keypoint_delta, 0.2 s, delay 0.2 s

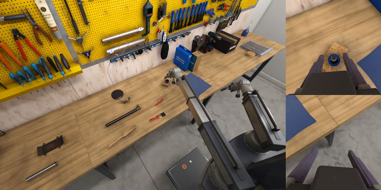R 785 948 817, 7 88 47, 99 -1 -12, 80. L 245 934 990, -12 82 56, 98 0 20, 50. Camera 1930, -1 78 63, 100 1 0

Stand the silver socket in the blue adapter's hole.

R500501500500500500500500500 L490501494495498502505498503
